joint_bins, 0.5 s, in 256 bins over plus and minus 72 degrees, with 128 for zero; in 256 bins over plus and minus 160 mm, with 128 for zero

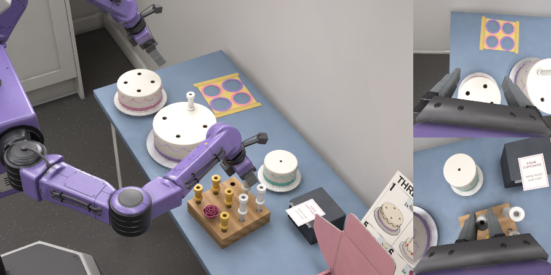R joints 87 60 89 89 55 76 8, 637 -343 125, 43 2 -90, 4 -100 0, 25. L joints 148 -4 -4 101 33 -25 155, 609 238 184, 46 -7 -88, -15 -99 0, 94. Torso joints 666. Base. Camera -41 -1410 1474, 33 65 -69, 89 -45 1

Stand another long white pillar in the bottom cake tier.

137 128 129 129 129 139 123 1 128 128 128 128 128 128 128 255 128 128 128 128
